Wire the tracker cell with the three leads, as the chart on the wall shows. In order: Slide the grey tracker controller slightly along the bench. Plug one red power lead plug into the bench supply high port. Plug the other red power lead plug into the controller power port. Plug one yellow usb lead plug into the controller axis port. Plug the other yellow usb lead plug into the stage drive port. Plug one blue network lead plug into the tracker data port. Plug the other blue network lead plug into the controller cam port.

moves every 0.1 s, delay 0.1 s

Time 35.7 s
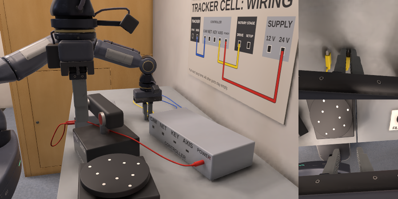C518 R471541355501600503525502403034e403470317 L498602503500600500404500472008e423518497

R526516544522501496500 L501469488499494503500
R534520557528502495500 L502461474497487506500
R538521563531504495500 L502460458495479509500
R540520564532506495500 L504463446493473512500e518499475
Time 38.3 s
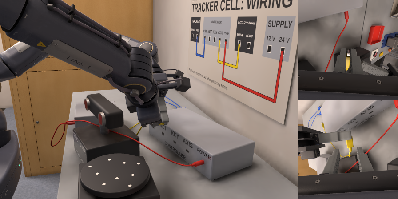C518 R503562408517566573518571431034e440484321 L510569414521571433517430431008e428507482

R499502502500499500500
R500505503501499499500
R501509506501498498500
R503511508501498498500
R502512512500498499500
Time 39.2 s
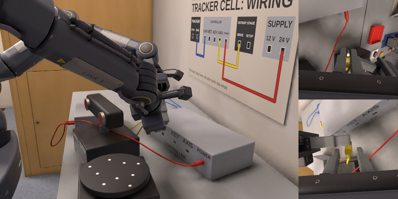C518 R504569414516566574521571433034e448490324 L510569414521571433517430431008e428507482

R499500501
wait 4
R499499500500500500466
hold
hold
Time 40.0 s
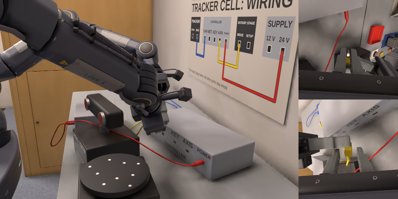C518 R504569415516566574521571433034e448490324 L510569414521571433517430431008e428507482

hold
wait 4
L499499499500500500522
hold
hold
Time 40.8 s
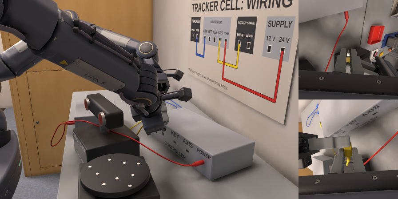C518 R505569415516566574521571433015e448490324 L510569414521571433517430431008e428507482

hold
hold
hold
L498497503
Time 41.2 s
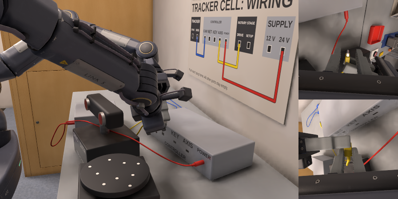C518 R504569415516566574521571433015e448490324 L510569414521571433517430431030e428507482

L497492507
L494485516
L490477527503500500500
R500500500498499499500 L485482539513500503500
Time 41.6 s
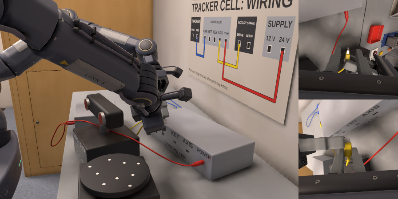C518 R505569415516566574521571433015e448490324 L509566419521571433518430431030e424504484

R502500499493498498500 L479497552528500508500
R505501498486496495500 L476510558538500511500e492474477
R510502498477494492500 L475513562543499511500e497478473
R514504497470492489500 L478511554538499510500
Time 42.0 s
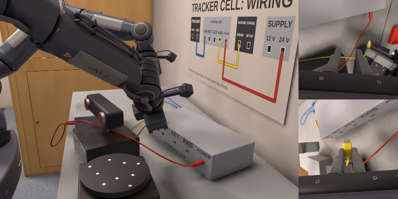C518 R506570414516574565527560425015e446486334 L501565440512593466523464409030e419493477

R516506496465491487500 L484507539527500507500
R517515495466492486500 L491504523517500505500
R516528496470493486500
R512540496477494489500
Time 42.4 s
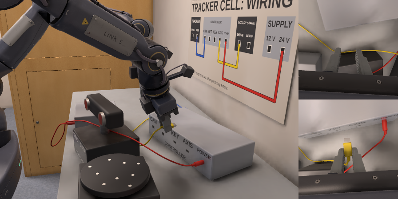C518 R513575413525593528544515411015e444484356 L496568454504600500525499403030e419490471

R506545498 L499500500
R501539499
R499527498
R498512499
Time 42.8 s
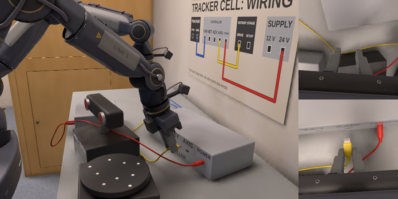C518 R516591412531594515548499412015e448490365 L496568454503600501525500403030e419490471

hold
R499500500
hold
hold
R501499499
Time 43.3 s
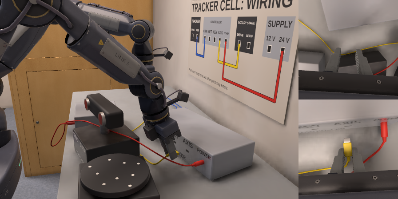C518 R516594412530594515548499412015e448490365 L496568454504600501525500403030e419490471

R502499500
R505500501499500499500
R508500502
R510500504
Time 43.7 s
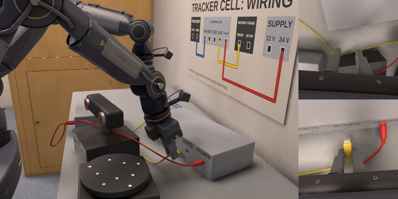C518 R517594413531594515548498412015e449491366 L496568454504600501525500403030e419490471

R511499505
R510499505
R508499505
R507499504
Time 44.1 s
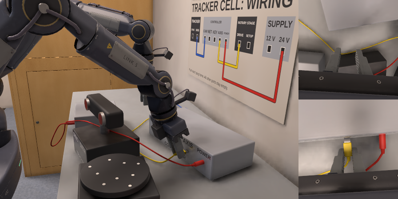C518 R522594414531594514548498412015e451494368 L496568454504600501525500403030e419490471

R509499505
R509499505501500499500
R508499504
hold
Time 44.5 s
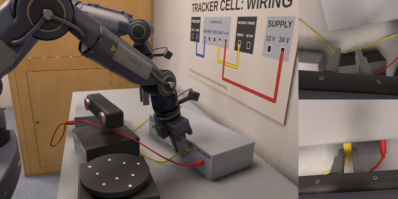C518 R523594415529595514548498412015e453496368 L496568454504600501525500403030e420491471

hold
R504499502
R502499500
R500499499
R498499498
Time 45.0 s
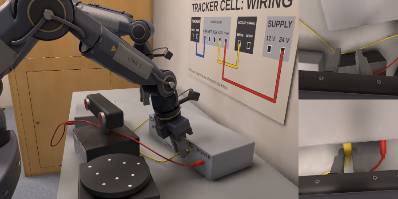C518 R523594415530594515548498412015e452495368 L496568454503600501525500403030e420491471

hold
hold
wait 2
R498499499500500500512 L499499499500500500503
hold
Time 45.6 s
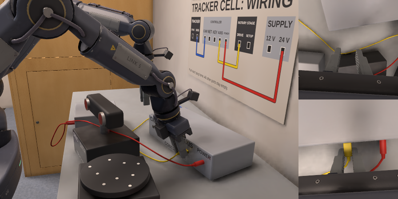C518 R523594415531594515548498412015e452495368 L496568454503600501525500403030e419490471

hold
hold
L499499500
hold
R499496499 L498501505500498500500
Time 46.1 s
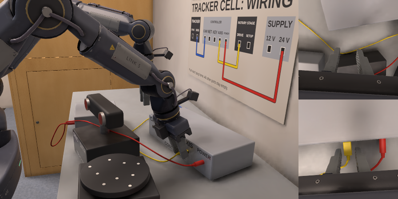C518 R523594415531594515548498412027e452495368 L496568454503600500525500403033e419490471

R498491498 L495504513500495500500
R496482498 L491508527500489500500
R493472498 L487512543500482500500
R492463496 L485516556500478500500
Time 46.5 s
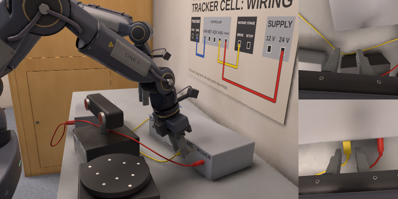C518 R522589414531594515548498412027e449491366 L494570462503600501536500407033e417490475

R491457494 L482519563499475501500
R489453487499500503500 L482519565499474501500
R486450476497501506500 L482519566500473501500
R485449468496501508500 L482519565500473500500
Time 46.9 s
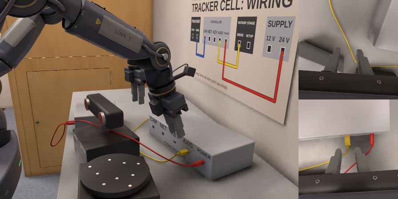C518 R518571411529595514548498412027e442483358 L488578488502600501566499425033e413492483

R485452467496500509500 L482519564499474500500e496515523
R487460472496500508500 L483518563499475500500e498519523
R491471480497500506500 L483518561500475501500e500521521
R495484488498500504500 L486515549500480500500e502518517
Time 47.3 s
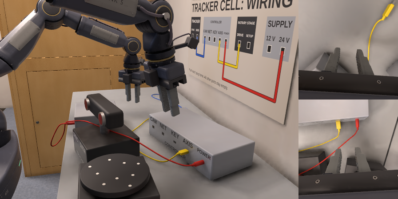C518 R512553399518598509548499412027e437479351 L481586515501600500589499454033e412499492

L490510536500485500500
L494505520500492500500
R499500499
hold
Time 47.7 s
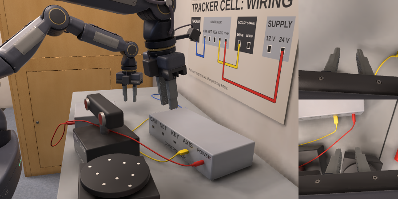C518 R512551397516598508548499412027e437479351 L478591529500600499596499472033e412503496

L499499499
L499499499
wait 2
R499500498 L500498498
hold
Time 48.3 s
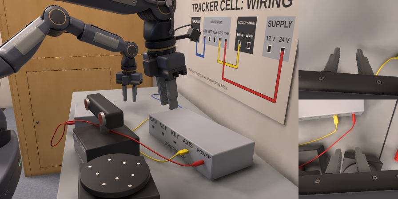C518 R512551397516598508548499412027e437479351 L477591528500600500596500472033e412502496

L500499498
hold
hold
B499502497
B497509489
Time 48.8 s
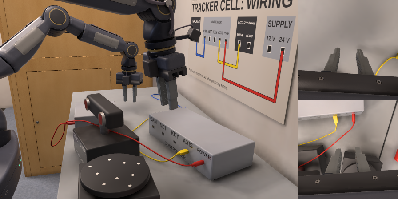C518 R512551397516598508548499412027e437478351 L478591528500600500596500471033e412502496

B494520478
B491532466
B488542455
B486551445
